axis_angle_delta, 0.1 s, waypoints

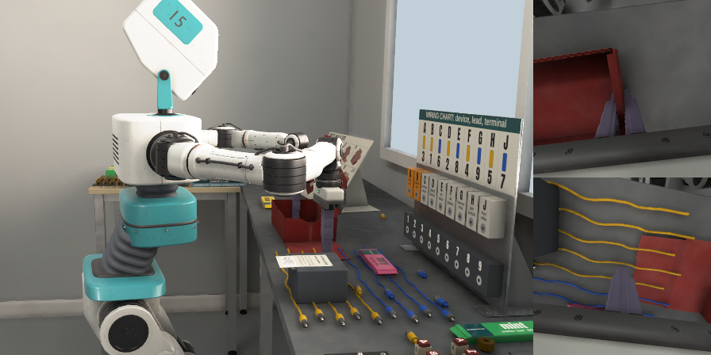R 423 -297 40, -1 -3 -100, 22 98 -3, 0. L 517 116 18, 1 2 -100, 22 98 2, 9. Base. Camera -187 -1462 444, 35 92 -16, 94 -35 1

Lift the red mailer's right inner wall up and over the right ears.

right position: 0.1 0.1 -0.4; rotation: -0.58 -0.13 -0.81 0.2; gripper: 0.0
left position: 0.0 0.0 -0.1; rotation: 0.91 -0.42 0.06 0.5; gripper: 0.0
base: 0.0 0.0 0.0
